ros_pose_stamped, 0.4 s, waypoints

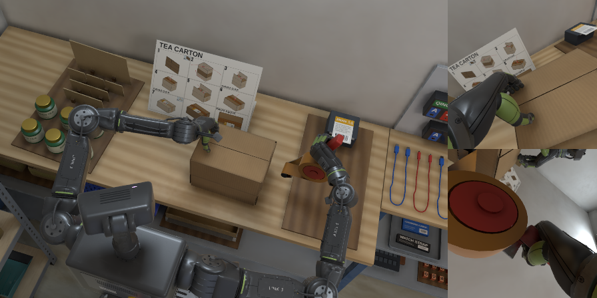R 583 -452 342, 99 -10 -7, 10 99 11, 0, tips 10 54 110, 20 35 78, 5 37 77, -8 26 76, -19 27 77. L 524 -81 209, 4 -24 -97, -100 1 -5, 67, tips 16 -8 124, 21 -90 126, 4 -91 125, -12 -88 121, -28 -93 108. Base. Camera -322 -288 1582, 51 10 -85, 29 -95 7
right_pose: {position: {x: 0.5830, y: -0.4522, z: 0.3422}, orientation: {x: 0.074, y: 0.726, z: 0.004, w: 0.683}}
right_gripper: {position: 0.0000}
right_thumb: {thumb_x: 0.0096, thumb_y: 0.0542, thumb_z: 0.1104}
right_index: {index_x: 0.0201, index_y: 0.0349, index_z: 0.0777}
right_middle: {middle_x: 0.0054, middle_y: 0.0367, middle_z: 0.0769}
right_ring: {ring_x: -0.0080, ring_y: 0.0260, ring_z: 0.0765}
right_little: {little_x: -0.0186, little_y: 0.0272, little_z: 0.0765}
left_pose: {position: {x: 0.5241, y: -0.0806, z: 0.2092}, orientation: {x: 0.696, y: -0.708, z: 0.099, w: 0.068}}
left_gripper: {position: 0.0671}
left_thumb: {thumb_x: 0.0159, thumb_y: -0.0082, thumb_z: 0.1242}
left_index: {index_x: 0.0207, index_y: -0.0898, index_z: 0.1255}
left_middle: {middle_x: 0.0040, middle_y: -0.0908, middle_z: 0.1248}
left_ring: {ring_x: -0.0120, ring_y: -0.0882, ring_z: 0.1215}
left_little: {little_x: -0.0277, little_y: -0.0931, little_z: 0.1078}
base: {forward: 0.0000, left: 0.0000, turn_left: 0.000}

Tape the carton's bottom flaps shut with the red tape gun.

right_pose: {position: {x: 0.5845, y: -0.4069, z: 0.3320}, orientation: {x: 0.054, y: 0.723, z: 0.033, w: 0.688}}
right_thumb: {thumb_x: 0.0125, thumb_y: 0.0723, thumb_z: 0.0998}
right_index: {index_x: 0.0195, index_y: 0.0327, index_z: 0.0717}
right_middle: {middle_x: 0.0060, middle_y: 0.0342, middle_z: 0.0695}
right_ring: {ring_x: -0.0083, ring_y: 0.0258, ring_z: 0.0723}
right_little: {little_x: -0.0161, little_y: 0.0272, little_z: 0.0735}
left_pose: {position: {x: 0.5234, y: -0.0807, z: 0.1994}, orientation: {x: 0.695, y: -0.709, z: 0.098, w: 0.068}}
left_gripper: {position: 0.0711}
left_thumb: {thumb_x: 0.0147, thumb_y: -0.0047, thumb_z: 0.1243}
left_index: {index_x: 0.0207, index_y: -0.0892, index_z: 0.1255}
left_middle: {middle_x: 0.0039, middle_y: -0.0909, middle_z: 0.1248}
left_ring: {ring_x: -0.0126, ring_y: -0.0909, ring_z: 0.1218}
left_little: {little_x: -0.0276, little_y: -0.0932, little_z: 0.1080}
